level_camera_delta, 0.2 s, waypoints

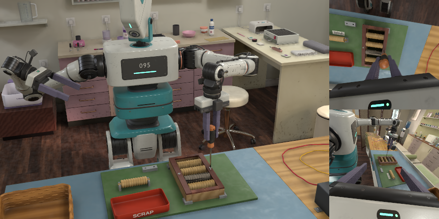R -385 574 1434, 91 40 -13, -11 -7 -99, 128. L 160 718 1310, 0 100 0, 86 0 51, 30. Base. Camera 927, -1 42 91, 100 3 0

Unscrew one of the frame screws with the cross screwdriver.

R500500499500500500500 L500498500500501500470 B500500500
